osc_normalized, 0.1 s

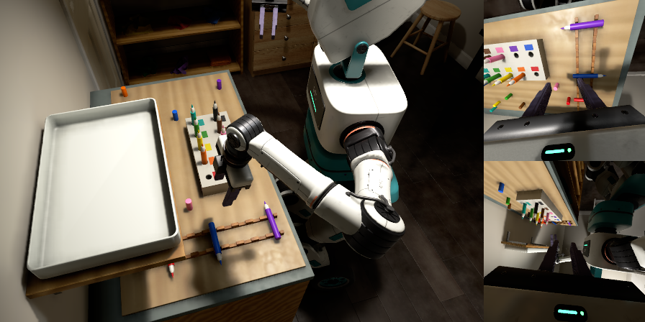R 260 -335 270, 12 92 -37, -99 13 0, 31. L 426 266 176, 20 -14 -97, -27 94 -19, 67. Base. Camera 403 792 929, -3 -64 -77, -100 4 0

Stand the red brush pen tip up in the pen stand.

[0.000, 0.000, 0.000, 0.000, 0.000, 0.000, 0.52, 0.008, 0.020, -0.023, -0.079, 0.022, 0.092, 0.51, 0.000, 0.000, 0.000]
